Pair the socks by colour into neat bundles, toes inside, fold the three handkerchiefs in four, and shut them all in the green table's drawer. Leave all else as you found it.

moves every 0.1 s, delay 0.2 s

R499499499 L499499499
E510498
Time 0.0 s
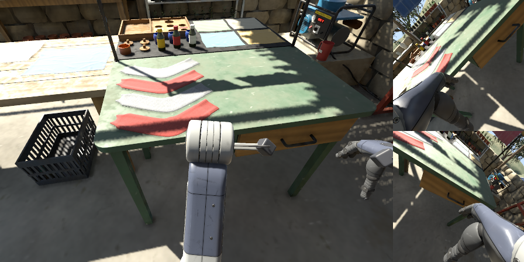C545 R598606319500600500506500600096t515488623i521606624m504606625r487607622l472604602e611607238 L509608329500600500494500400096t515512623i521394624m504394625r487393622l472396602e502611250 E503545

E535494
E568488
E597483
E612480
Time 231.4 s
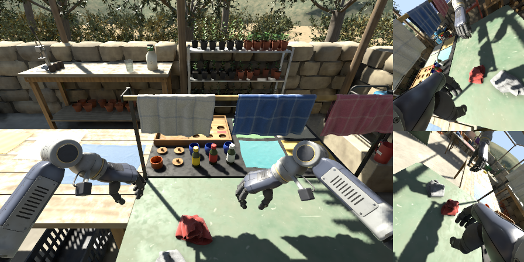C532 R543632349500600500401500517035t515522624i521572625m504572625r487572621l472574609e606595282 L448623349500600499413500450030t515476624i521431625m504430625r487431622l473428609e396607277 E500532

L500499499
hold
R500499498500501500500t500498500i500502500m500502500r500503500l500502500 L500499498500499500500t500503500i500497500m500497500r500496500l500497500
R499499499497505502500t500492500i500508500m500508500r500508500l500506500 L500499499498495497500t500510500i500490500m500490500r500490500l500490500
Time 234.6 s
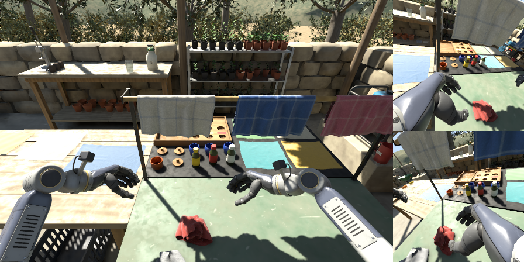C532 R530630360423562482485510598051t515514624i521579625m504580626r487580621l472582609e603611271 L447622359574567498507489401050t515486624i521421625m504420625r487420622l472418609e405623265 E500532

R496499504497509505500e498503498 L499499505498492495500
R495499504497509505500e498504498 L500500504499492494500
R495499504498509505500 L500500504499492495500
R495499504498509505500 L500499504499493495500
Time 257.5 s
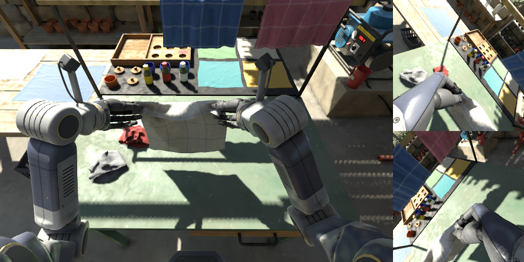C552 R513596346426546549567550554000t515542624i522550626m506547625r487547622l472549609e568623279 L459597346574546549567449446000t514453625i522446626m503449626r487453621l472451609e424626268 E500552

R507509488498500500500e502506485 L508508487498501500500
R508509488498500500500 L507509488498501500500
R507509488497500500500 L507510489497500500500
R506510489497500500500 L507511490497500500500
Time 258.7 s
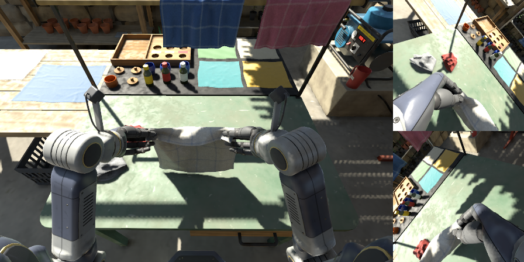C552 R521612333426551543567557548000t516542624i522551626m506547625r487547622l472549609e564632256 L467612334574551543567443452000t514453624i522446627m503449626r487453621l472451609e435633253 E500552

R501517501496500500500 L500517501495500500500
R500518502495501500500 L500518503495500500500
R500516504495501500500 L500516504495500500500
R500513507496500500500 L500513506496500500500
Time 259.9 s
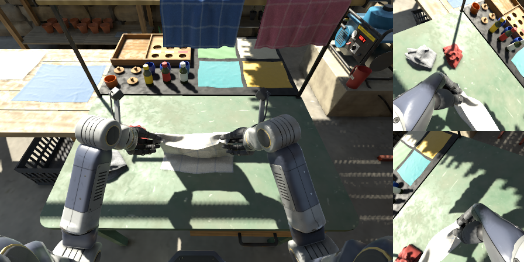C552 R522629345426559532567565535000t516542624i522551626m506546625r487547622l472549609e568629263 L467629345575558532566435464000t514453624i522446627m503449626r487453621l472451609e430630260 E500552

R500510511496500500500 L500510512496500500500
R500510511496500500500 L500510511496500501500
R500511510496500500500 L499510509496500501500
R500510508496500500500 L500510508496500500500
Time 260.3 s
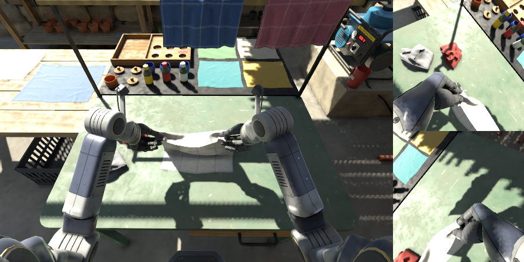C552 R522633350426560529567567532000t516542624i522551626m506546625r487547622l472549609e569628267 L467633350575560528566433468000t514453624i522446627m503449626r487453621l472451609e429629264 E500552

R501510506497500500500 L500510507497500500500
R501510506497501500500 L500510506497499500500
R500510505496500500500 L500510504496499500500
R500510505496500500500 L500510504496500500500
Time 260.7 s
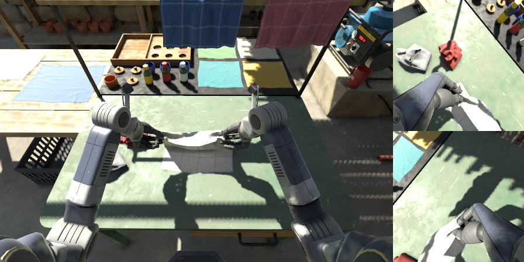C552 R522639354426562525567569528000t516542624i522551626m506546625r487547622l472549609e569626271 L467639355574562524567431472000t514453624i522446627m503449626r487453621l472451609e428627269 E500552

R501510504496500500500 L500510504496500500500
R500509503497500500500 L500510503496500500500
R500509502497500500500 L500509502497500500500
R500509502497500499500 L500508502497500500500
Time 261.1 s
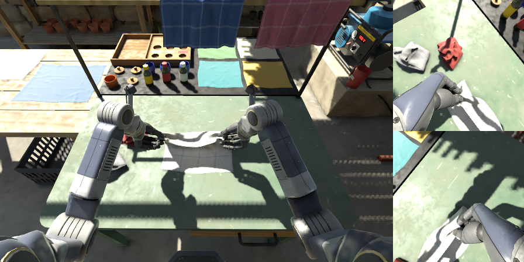C552 R522643356426563521567571523000t516542624i522551626m506546625r487547622l472549609e569625273 L467643356574563521567429476000t514453624i522446627m503449626r487453621l472451609e427626271 E500552

R500508501497500499500 L500507502497500500500
R500506501497500500500 L500506501498500500500
R501503500 L500504500
hold
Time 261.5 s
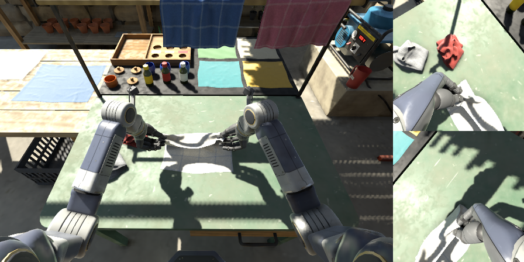C552 R522648358426565518567571520000t516542624i522551626m506546625r487547622l472549609e569624276 L467648358575564518567428480000t514453624i522446627m503449626r487453621l472451609e427625273 E500552

R500500499
hold
hold
hold
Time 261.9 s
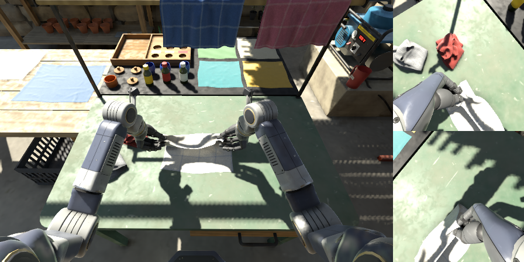C552 R522649358426565517567572519000t516542624i522551626m506546625r487547622l472549609e569624276 L467649358575564517567428480000t514453624i522446627m503449626r487453621l472451609e427625273 E500552

hold
R502501495 L501502496499500500500
R503504491499500500500 L502505492498500500500
R504507489498500500500 L502507489498500500500
R505508488498500500500 L502507489
R505509486498500500500 L502509488498500500500
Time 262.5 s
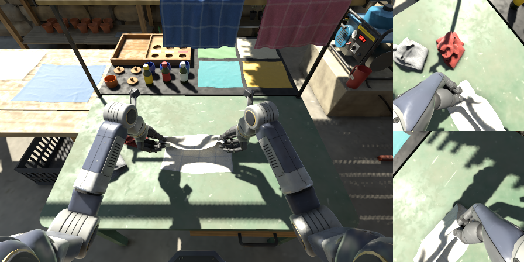C552 R522650356426565517567572519000t516542624i522551626m506546625r487547622l472549609e569625274 L468650356575565516567428481000t514453624i522446627m503449626r487453621l472451609e428626272 E500552

R505511485498500500500e501504487 L502511487
R505512486498500500500 L502512487498500500500
R504512486498500500500 L502512487498500500500
R503512486498500500500 L502513488498500501500e500503492
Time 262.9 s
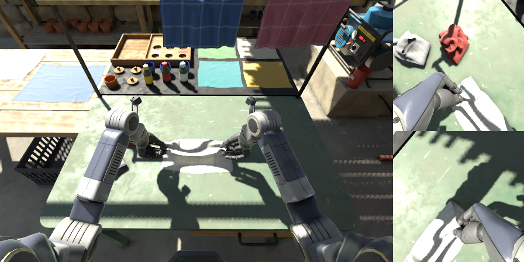C552 R525655350426565515567573516000t516542624i522551626m506546625r487547622l472549609e569628267 L469655351575565515567427483000t514453624i522446627m503449626r487453621l472451609e430629266 E500552

R504513486498500500500 L502512489498500500500
R503512487 L501512490498500500500
R502511489499500500500 L501511490498500500500
R502510491 L501510492
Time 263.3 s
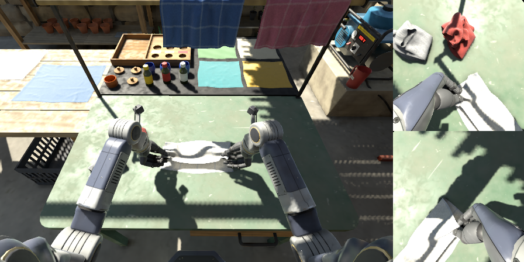C552 R527661344425565513567573514000t516542624i522551626m506546625r487547622l472549609e566631260 L470661346575565513567427485000t514453624i522446627m503449626r487453621l472451609e431630262 E500552

R502508493499500500500 L501507494
R501504496 L500504496
R500501498
hold
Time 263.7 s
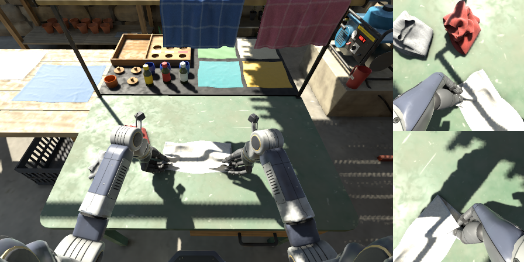C552 R527665341425565512567573513000t516542624i522551626m506546625r487547622l472549609e565632257 L470665343575566512567427487000t514453624i522446627m503449626r487453621l472451609e432631259 E500552

hold
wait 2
R501500498 L500500497
R502501496 L499501496
R502502495 L498501495
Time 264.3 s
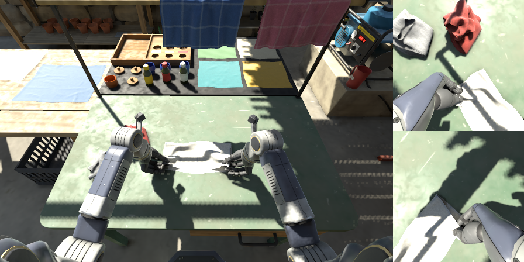C552 R527665341425566512567573513000t516542624i522551626m506546625r487547622l472549609e564632256 L470665343574566512567427487000t514453624i522446627m503449626r487453621l472451609e433631258 E500552

R502502494 L498501494
R502502495 L498502495
R502502496 L498502496
R501501497
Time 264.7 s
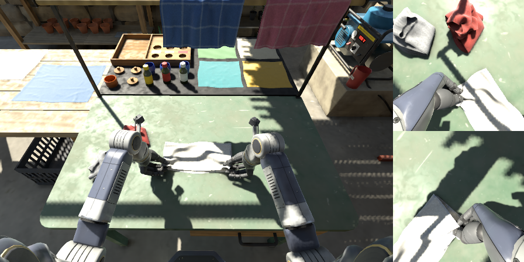C552 R528666339425566512567573513000t516542624i522551626m506546625r487547622l472549609e563632254 L469666341575566512567427487000t514453624i522446627m503449626r487453621l472451609e433632257 E500552

hold
L500499499
hold
hold
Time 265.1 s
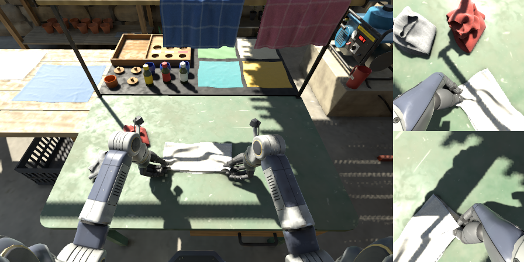C552 R528666338425566512567573513000t516542624i522551626m506546625r487547622l472549609e563633253 L469666341574566512567427487000t514453624i522446627m503449626r487453621l472451609e434632256 E500552

Rt504534482i497480491 Lt505465482i497522490m502512494
Rt503523488i498488494m499497497r500505500l499504501 Lt504478489i498514493m502505495r500495501l499496501
Rt500502497i499503499m499510500r500510500l499510501 Lt501503499i499498499m501494498r500489501l499487501
Rt500487500i499514500m498518501r499521502l500517500 Lt501517500i499492498m501487499r500485501l499484501
Rt499484501i499515500m499516501r500515501l500515500 Lt501519500i499488499m501488499r501489500l500484500
Rt500483501i499514499m499514500r500510499l501508499 Lt501521499i499488499m501489500r500492499l501492499
Rt500493501i500506500m500506500l501505499 Lt500510500i500494500m500495500r500494500l501496499
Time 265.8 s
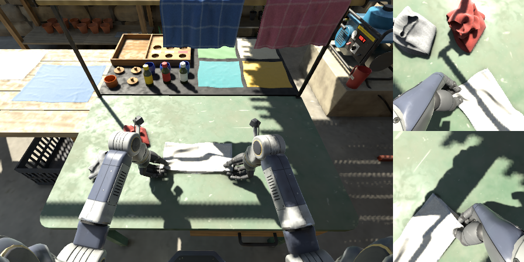C552 R528666338425566512567573513000t515541623i521555625m505555625r487557622l471558610e563633253 L469666341574566512567427487000t514456624i521443626m503443625r487443622l471440610e434632256 E500552

Rt500499500i500501500 Lt500503500
Rm500503501
Rm500503501 Lm500498501r500499500
Ri500499500m500504501
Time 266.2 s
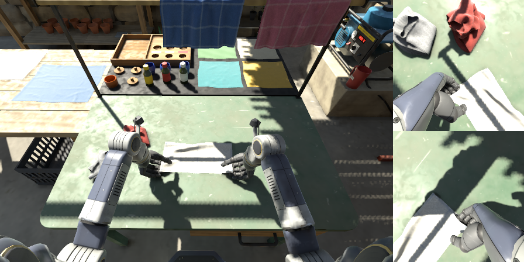C552 R528666338425566512567573513025t515526625i521567625m504565625r487567621l472569609e563633253 L469666341574566512567427487025t515474624i521433625m504435624r487434622l472431609e434632256 E500552

hold
Lm500497501
Rm500505501 L500500499
hold
R501500499 L499500499m500497501
R506500499m499505502 L494500499
R512499499 L488499499
R517498498m499505502 L484498499m500496501
R518498498 L483497498
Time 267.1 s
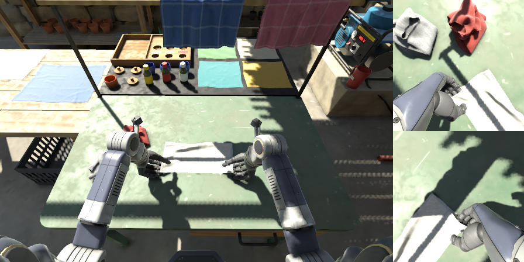C552 R531666338426566512567573513024t515527624i521566625m504566625r487567621l472569609e563633253 L466666340574566512567427487025t515473624i521433625m504434625r487433622l472431609e434632255 E500552

R517496498 L483496498
R517494498m500502500 L484494498m500501500
R515490498m501499499 L486490499m500502499
R513486498m501497499 L487486499
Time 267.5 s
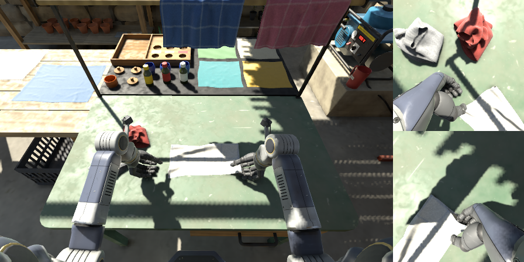C552 R539664337425566512567573513026t515527624i521566625m503570627r487567621l472569609e563633252 L459664340575566512567427487026t515473624i521433625m504431626r487433622l472431609e433632254 E500552

R511483498 L489483498
R509481498m500498500 L492482498m500501500
R506483498 L494483499
R504485498 L496486499
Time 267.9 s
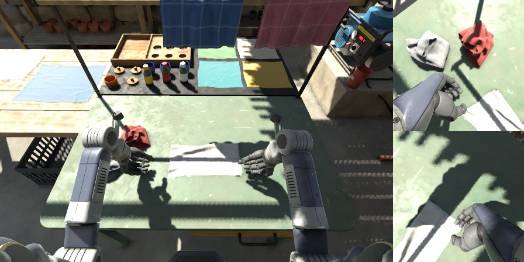C552 R544657337426566512567573513025t515527624i521566625m504567626r487567621l472569609e565632253 L454657340574566512567427487025t515473624i521433625m504433625r487433622l472431609e432632256 E500552

R502491499 L498491499
hold
hold
R500500499
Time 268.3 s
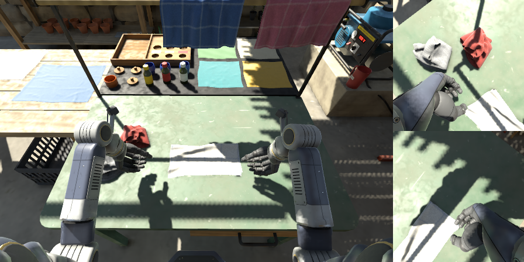C552 R545653337426566512567573513025t515527624i521566625m504567626r487567621l472569609e566632255 L453653340574566512567427487025t515473624i521433625m504434625r487433622l472431609e430631257 E500552

R500499500t500496500i500504500m500504500r500504500l500504500 L501499500t500505500i500495500m500494500r500494500l500494500
R499495506503500499500t500488500i500513500m500512500r500512500l500512500e506498503 L502495505503500500500t500513500i500488500m500487500r500489500l501488500
R498491512507500499500t500488500m500512500r500512500e506498504 L502491511507500500500r500489500
R498488517510500500500l500508500 L503488515509500500500r500492500l500493500
R497486520511500501500 L504486518511500500500
R496484523512500500500 L505485522513500500500e495498504
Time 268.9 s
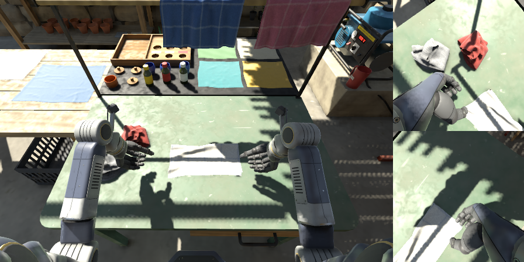C552 R544651341426565516567572518046t515517624i521578626m504578626r487578621l472580609e568631256 L453651343574565516567428482047t515484624i521422625m504422625r487422622l473420609e430631258 E500552

R496483526514500500500 L505483524514500500500
R495481529515500500500 L505482526515500500500
R494480531516501500500 L507481529515500500500
R495480533516501500500 L507480531516500500500
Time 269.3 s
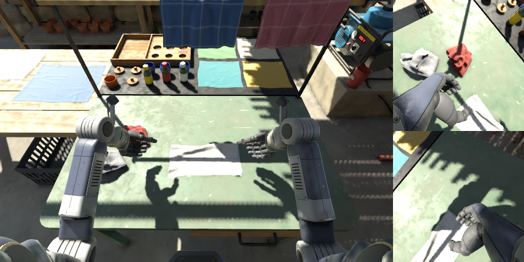C552 R543644353426561528567567532050t515515624i521579625m504579626r487580621l472581609e569630260 L456644354574561528567433468050t515486624i521421625m504421625r487420622l472419610e428630261 E500552

R494480535516500500500 L508479532517500500500
R494479537517500500500 L508479534517499499500
R494479537518501500500e506494514 L509479536517499499500
R493479538517501500500 L509479536517500500500
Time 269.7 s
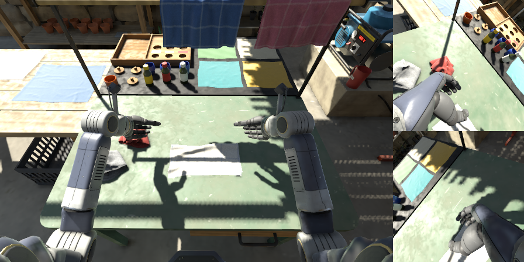C552 R540636367426553540567559545050t515515624i521579625m504579626r487580621l472581609e570629264 L458636367574553540567441454050t515486624i521421625m504421625r487420622l472419610e428629264 E500552

R493480539517500500500 L509479537517499500500
R492480540517500501500 L509480538517499500500e497491519
R492480539516501501500 L510480538516500500500
R492481538515501500500 L509481537515499499500
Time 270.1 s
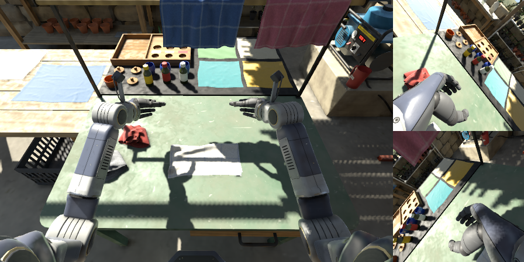C552 R536625387426539554567543561050t515515624i521579625m504579626r487580621l472581609e573624273 L463625387575539554567456439050t515486624i521421625m504421625r487420622l472419610e426625273 E500552

R492482537515501500500 L509482536515499499500
R493483536514501500500 L510482535514500500500
R493484534513500500500 L510483534513500500500
R493486531512500500500e496484524 L508485531512499500500
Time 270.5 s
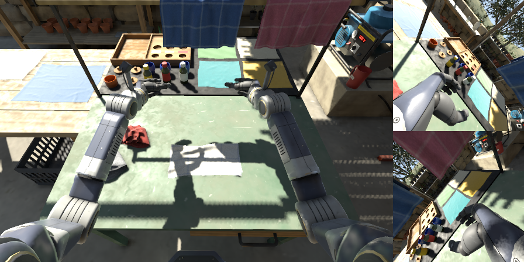C552 R533616405426526562567529569050t515515624i521579625m504579626r487580621l472581609e571619283 L468616404575526561566471431050t515486624i521421625m504421625r487420622l472419610e428620283 E500552

R494488528510501500500e494484522 L507487528510499500500
R495489524509501500500 L506489524509499500500
R496491520507501500500 L505491519507499500500
R498495511504501500500 L503495510504499500500
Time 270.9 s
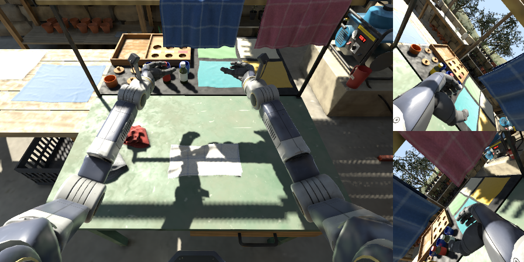C552 R530611417426516565567518572050t515515624i521579625m504579626r487580621l472581609e570614290 L471610416575516564566482427050t515486624i521421625m504421625r487420622l472419610e430615290 E500552

hold
R501499498
R500499498500500500500 L500499498
hold
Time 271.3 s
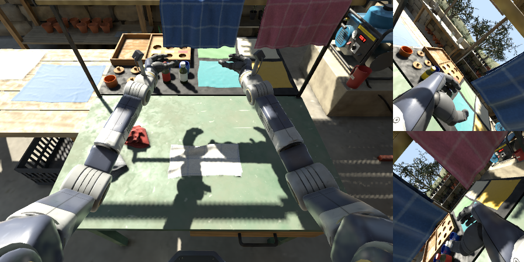C552 R529608423426512566567513573050t515515624i521579625m504579626r487580621l472581609e567611294 L472608422574512566567487427050t515486624i521421625m504421625r487420622l472419610e433613294 E500552

hold
R500494499 L500494500
R500488499 L500489499
R501484498 L500484499
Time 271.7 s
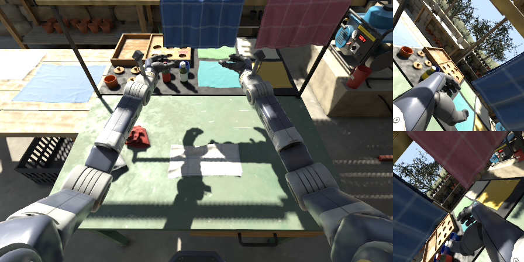C552 R529608423426512566567513573050t515515624i521579625m504579626r487580621l472581609e567611295 L472608422574512566567487427050t515486624i521421625m504421625r487420622l472419610e433612294 E500552

R501482498 L500482499e494492507
R500480499 L500480499e493491507
R499479499 L499480499e496492507
R500480499 L500481500e498493507
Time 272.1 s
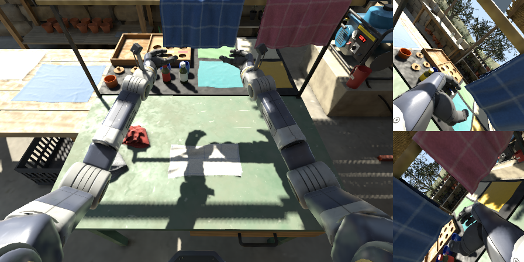C552 R529602423426512566567513573050t515515624i521579625m504579626r487580621l472581609e568610296 L473602422574512566567487427050t515486624i521421625m504421625r487420622l472419610e432611295 E500552

R500481499 L500482500e499493506
R500483499 L500484499
R500487499 L501487499
R500493498 L500492499
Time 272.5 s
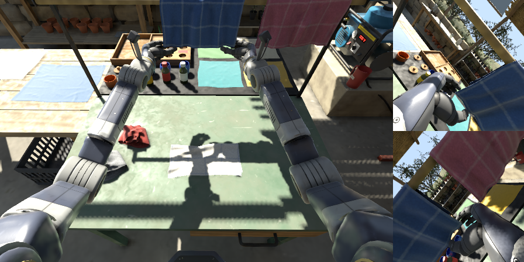C552 R529594423426512566567513573050t515515624i521579625m504579626r487580621l472581609e569608298 L472593423574512566567487427050t515486624i521421625m504421625r487420622l472419610e431608298 E500552

R499497498
hold
hold
hold
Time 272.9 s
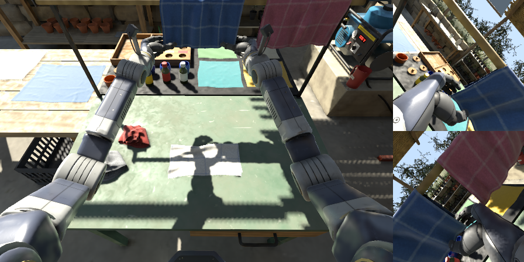C552 R529591423426512566567513573050t515515624i521579625m504579626r487580621l472581609e569607298 L472590423574512566567487427050t515486624i521421625m504421625r487420622l472419610e431607298 E500552

hold
L500499498
hold
L500499498
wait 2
Rt500505500i500496500m500495500r500496500l500495500 Lt500495500i500504500m500504500r500504500l500503500
Rt500506500i500495500m500494500r500495500l500494500 Lt500494500m500505500r500505500l500504500
Ri500495500m500494500l500494500 Li500505500m500505500r500505500
Rt500505500i500495500m500494500r500495500l500494500 Lt500496500i500504500m500505500r500506500l500504500
